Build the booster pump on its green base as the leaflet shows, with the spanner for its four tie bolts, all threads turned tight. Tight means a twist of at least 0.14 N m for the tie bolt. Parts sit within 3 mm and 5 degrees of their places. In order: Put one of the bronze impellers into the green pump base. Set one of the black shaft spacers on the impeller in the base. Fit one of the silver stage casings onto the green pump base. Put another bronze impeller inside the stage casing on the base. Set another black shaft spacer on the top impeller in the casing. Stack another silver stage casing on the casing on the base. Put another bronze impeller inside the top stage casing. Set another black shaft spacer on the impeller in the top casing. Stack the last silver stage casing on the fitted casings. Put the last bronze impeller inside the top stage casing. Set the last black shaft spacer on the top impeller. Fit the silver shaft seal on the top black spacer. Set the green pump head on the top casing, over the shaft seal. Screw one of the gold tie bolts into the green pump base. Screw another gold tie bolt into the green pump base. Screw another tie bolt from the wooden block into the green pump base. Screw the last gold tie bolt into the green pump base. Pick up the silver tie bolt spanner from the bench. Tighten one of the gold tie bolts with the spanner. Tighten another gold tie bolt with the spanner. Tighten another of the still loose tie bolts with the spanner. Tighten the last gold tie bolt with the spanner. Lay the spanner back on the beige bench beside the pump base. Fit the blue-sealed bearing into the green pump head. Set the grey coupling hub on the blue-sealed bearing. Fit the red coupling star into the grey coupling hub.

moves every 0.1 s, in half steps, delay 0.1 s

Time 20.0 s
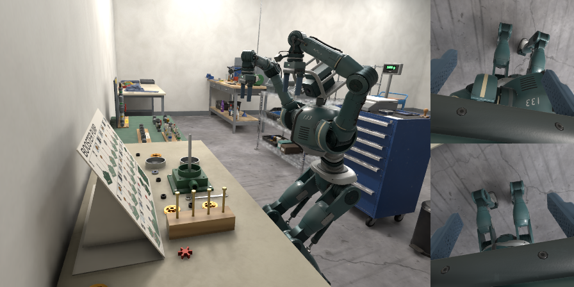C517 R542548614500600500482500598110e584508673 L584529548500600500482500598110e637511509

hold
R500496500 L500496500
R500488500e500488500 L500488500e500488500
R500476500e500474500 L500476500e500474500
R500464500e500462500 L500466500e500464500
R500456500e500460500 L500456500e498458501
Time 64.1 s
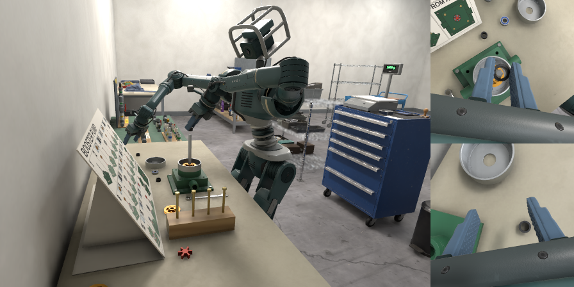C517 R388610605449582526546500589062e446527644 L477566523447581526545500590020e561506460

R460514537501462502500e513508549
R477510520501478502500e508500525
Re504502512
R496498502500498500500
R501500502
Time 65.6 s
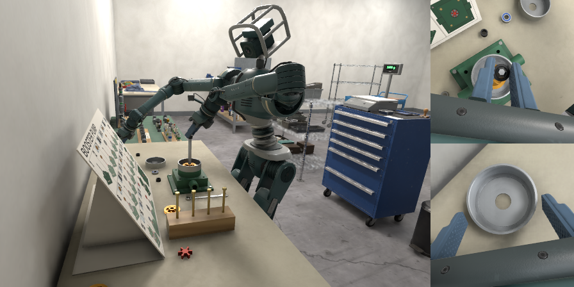C517 R368619614443581514524500597102e447536649 L477576523446580526544501590020e559510459

R481522503 L502576499
R482524504 L500580500
R485524505 L500580500e478544500
R488516504 L502566499
L500546500
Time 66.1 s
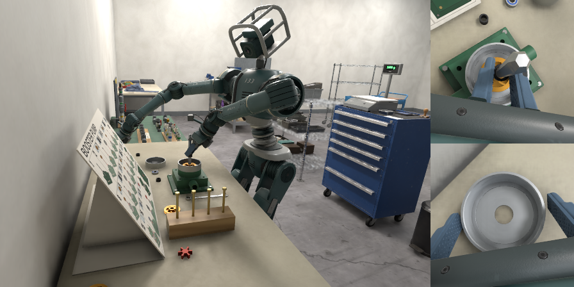C517 R363626615444581515525500597110e446542644 L476596523446580526544501590020e553521458

R498500501 L500530500
L500522500
L500516500
hold
hold
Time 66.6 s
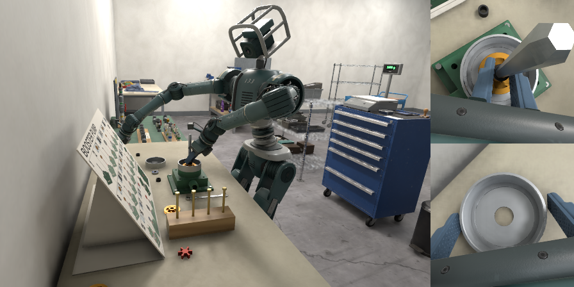C517 R362626615443581515525500597110e446543643 L476603523446580526544501590020e552527458

hold
R500500500500500500460 L502500499500500500538
R500500500500500500460
R500500500500500500460 L500500500
R500500500500500500490
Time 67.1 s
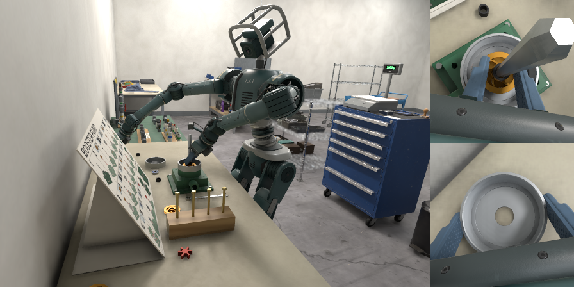C517 R362626615443581515525500597098e446543643 L477603522446580526544501590037e552527458

R500500500500500500490
R500500500500500500490
R500496500 L502498499
R500482500 L509486496
R504462496500498500500 L518472491
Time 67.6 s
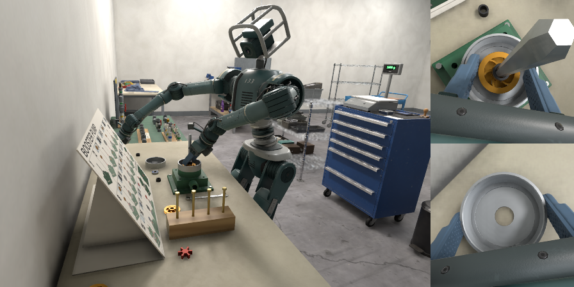C517 R362626615444581515525500597098e446543643 L477603522446580526544501590058e552527458

R523442480500492500500 L529456481500498500500
R544434463500486500500 L536448469500494500500
R564440448500478500500 L524462444500478500500e564478490
R575450439500474500500 L504484418500462500500
R579456434500472500500 L489506401499452498500
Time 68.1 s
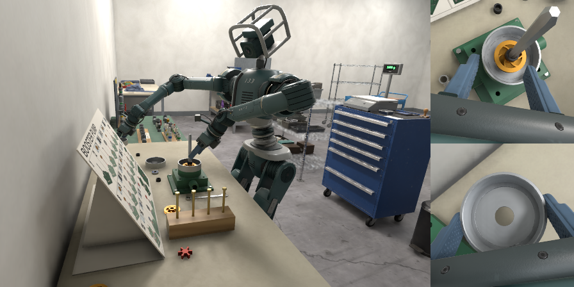C517 R373611606442581507512500599098e447532651 L483593513443580520534501594058e565521456

R580456431500472500500e506464517 L482522395499448498500
R580454431500472500500 L480538401499448498500
R580454431500472500500 L482550404500450500500
R580456431500472500500 L483558412500454500500
R581456433500472500500 L486564418500456500500e478528500
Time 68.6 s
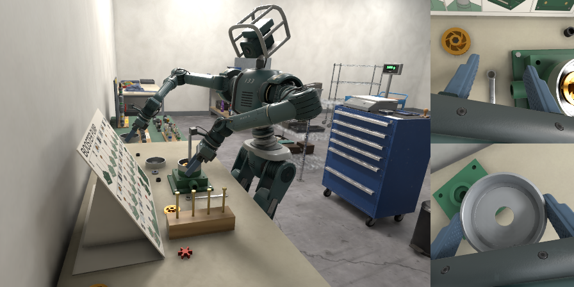C517 R395599588442581492486500599098e449524656 L479602486441580492488501599058e571527455

R581456433499472498500 L488562426500460500500e472522503
R582454431499472498500 L490558434500466500500e475524503
R583454432500472500500 L492542453499474498500
R583454432500472500500 L496528469499482498500
R582456435500474500500e498468465 L497512486
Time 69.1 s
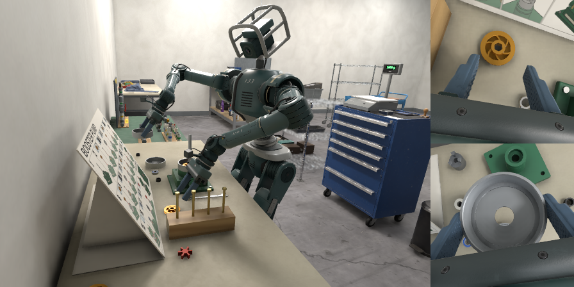C517 R417587570446581477461501592098e449517653 L476616469447581474458501591058e565534455

R582456435500472500500
R581454433500472500500
R582454435500472500500 L503500501
R583454434500472500500
R583454434500472500500
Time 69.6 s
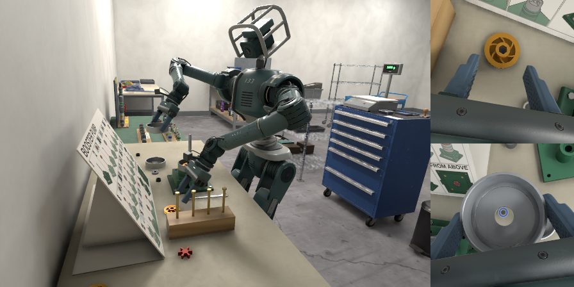C517 R439575553454581464438500579098e449509643 L476617467448581473456501590058e564535456

R582454435500472500500e509466446
R582456435500472500500e513466445
R585464433499472498500e513474440
R586474431497472499500e513482436
R583490434498472501500
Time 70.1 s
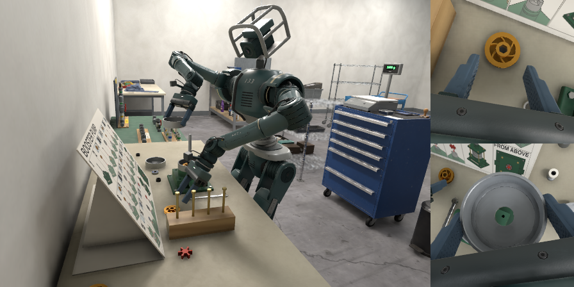C517 R461564535465581453420500560098e451501628 L477617467448581473456502590058e564535455

R576504442500474500500
R558510456500480500500
R539508470500486500500
R518504487
hold
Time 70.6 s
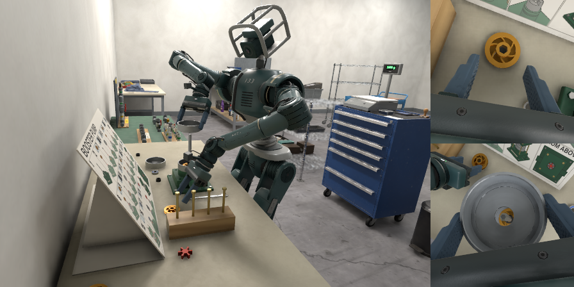C517 R477565522474581448410500544098e454501613 L477617467448581473456501590058e564535455

hold
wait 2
R501510502498500501500 L488510495501500502516
R501520502 L479520490
R500524500498500501500 L473526486
R500520500 L471526487
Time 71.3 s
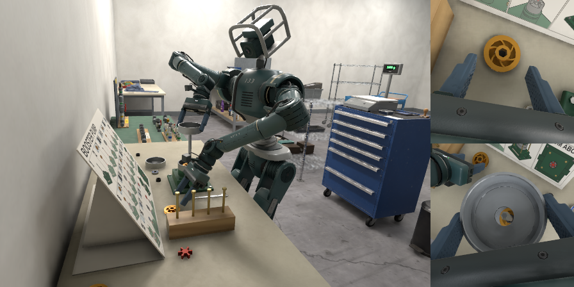C517 R477568523474581447410500544098e454503612 L474619466447581473456501590069e562536456

R500520500 L477524489
R500522500 L483520493
R500536500 L486520494
R500550500 L488518495
R501568502 L494510496
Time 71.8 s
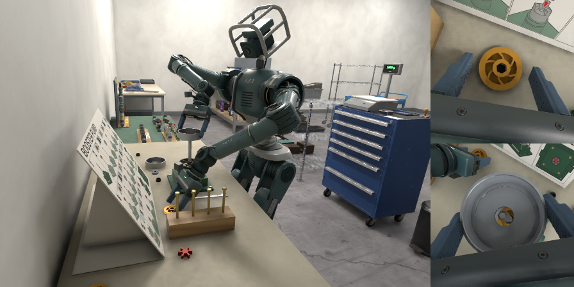C517 R477575523474581447410500544098e453507610 L468625464447581473456501590074e556539457

R500576500
R500576500
R501570502
R501552502 L500500500
R503536501
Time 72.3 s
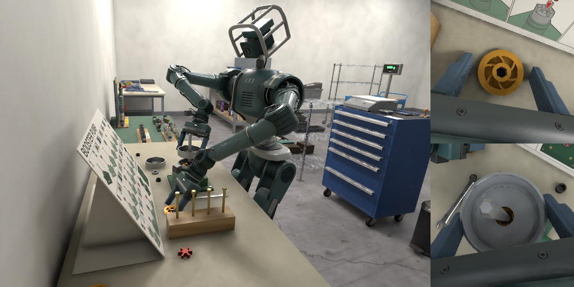C517 R477595523474581447410500544098e451519606 L468627463447580473456501590074e555540458

R500522500
R500516500
R501510502
hold
hold
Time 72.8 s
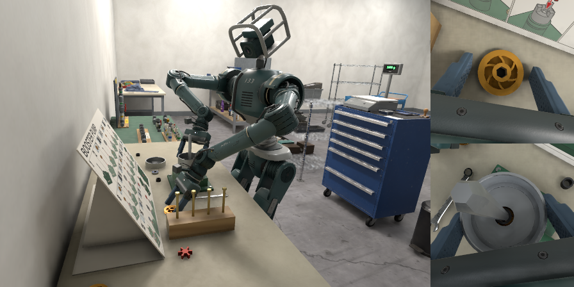C517 R477601523474581447410500544098e451524605 L468627463447580473456501590074e555540458

hold
R500500500500500500512 L500500500500500500460
L500500500500500500460
L500500500500500500460
L500500500500500500460
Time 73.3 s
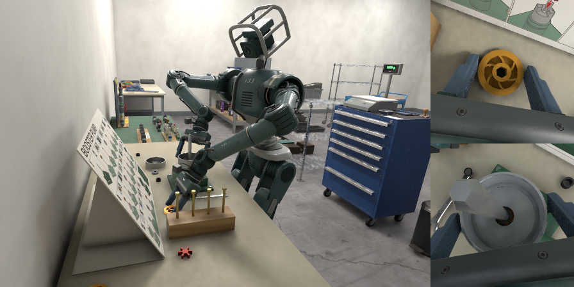C517 R477601523474581447410500544110e451524605 L468627463447580473456501590056e555540458

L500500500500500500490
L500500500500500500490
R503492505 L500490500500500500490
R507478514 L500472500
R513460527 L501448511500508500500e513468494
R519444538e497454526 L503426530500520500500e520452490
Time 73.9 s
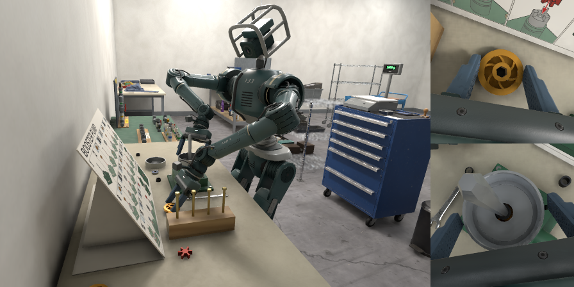C517 R478598525474581447410500544110e451523606 L468623463447581474457501590055e556539457

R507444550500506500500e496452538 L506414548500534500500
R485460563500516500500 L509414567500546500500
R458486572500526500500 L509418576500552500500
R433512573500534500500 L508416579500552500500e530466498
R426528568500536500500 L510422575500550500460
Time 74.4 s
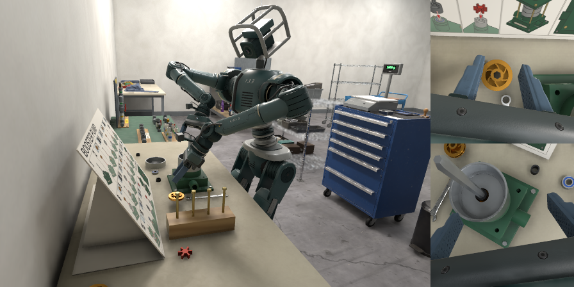C517 R474588541467580451417501556110e449514618 L469600479441580495493501600045e563526456

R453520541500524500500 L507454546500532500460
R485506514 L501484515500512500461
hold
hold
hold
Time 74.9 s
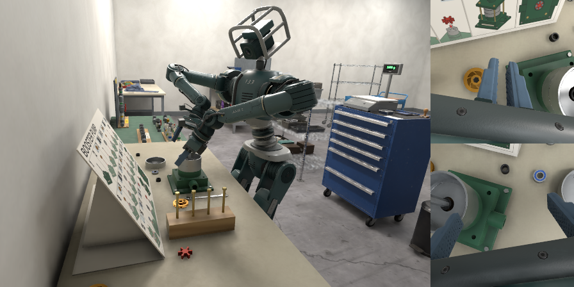C517 R466592548460581456426501568110e447517626 L470592487441581506512501599008e567522456

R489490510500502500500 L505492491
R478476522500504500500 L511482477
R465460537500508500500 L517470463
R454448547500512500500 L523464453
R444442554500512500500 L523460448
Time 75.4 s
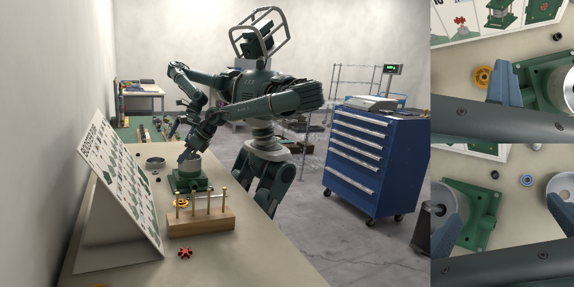C517 R461586554458580458429501571110e447514633 L473588482441581506512501599000e572521455

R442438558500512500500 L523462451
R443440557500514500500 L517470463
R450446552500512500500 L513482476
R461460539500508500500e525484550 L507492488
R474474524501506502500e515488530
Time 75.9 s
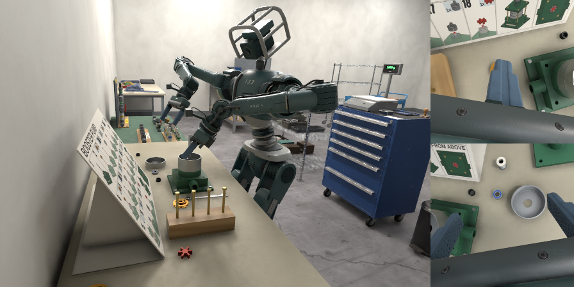C517 R446570568454580462438501578110e453508657 L479580472441581507512501599000e583522456

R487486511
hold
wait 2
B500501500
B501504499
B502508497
